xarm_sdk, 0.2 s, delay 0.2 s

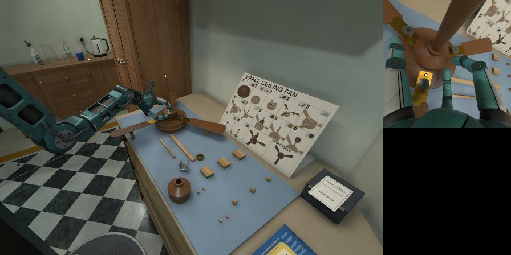R 581 210 117, 74 -15 -65, -17 -98 4, 75, tips 0 -98 147, 17 10 153, -17 10 153. Base. Camera 277 -506 566, 43 69 -58, 84 -54 -2
arm.set_servo_cartesian([581.3, 209.8, 117.3, 176.6, -49.4, -7.2])
arm.set_gripper_position(431)
arm.move_thumb(0.0, -98.3, 147.3)
arm.move_index(16.9, 9.7, 153.0)
arm.move_middle(-16.8, 9.7, 152.6)
base.move(0.0, 0.0, 0.0)

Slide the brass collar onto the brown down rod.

arm.set_servo_cartesian([554.9, 214.4, 158.6, 176.6, -49.4, -7.2])
arm.set_gripper_position(426)
arm.move_thumb(0.0, -96.6, 148.0)
arm.move_index(16.8, 10.1, 152.9)
arm.move_middle(-17.2, 9.4, 152.5)
